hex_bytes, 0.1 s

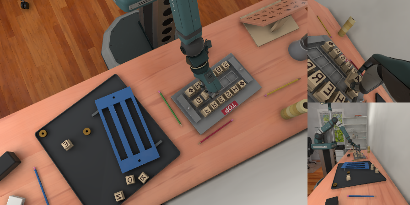R 208 1005 294, 0 99 -15, 64 -11 -76, 13, tips 15 25 124, 15 63 125, 6 43 70. Base. Camera 1849, 0 97 24, 100 0 0

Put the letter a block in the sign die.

80A7F78587EB81681DFFF800800800800800800800800800800800800
